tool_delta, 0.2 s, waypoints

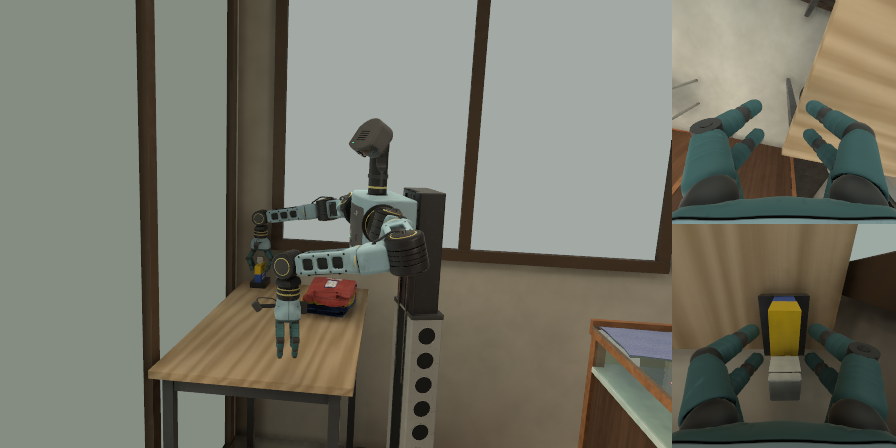R -312 566 2225, 0 100 0, -100 0 9, 50, tips 18 -33 131, 19 33 131, -19 32 131, -19 -32 131. L -107 533 1268, -1 100 0, -15 0 99, 45, tips 18 30 131, 19 -31 131, -19 -31 131, -19 31 131. Base. Camera 1450, 1 16 99, 100 -4 0

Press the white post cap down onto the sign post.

R498500514500500501499t500500500i500500500m500500500r500500500 L500500500500500500499t500500500i500500500m500500500r500500500 B500500500
